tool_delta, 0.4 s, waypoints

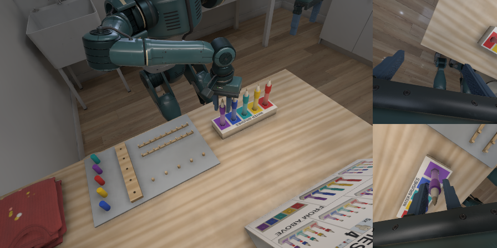R 51 516 506, 0 100 -1, -93 0 37, 30. L 373 396 767, 0 100 0, -78 0 -62, 110. Base. Camera 640, -11 75 65, 99 14 0

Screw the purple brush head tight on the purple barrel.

R499500500500500391486 L499500501 B501500500
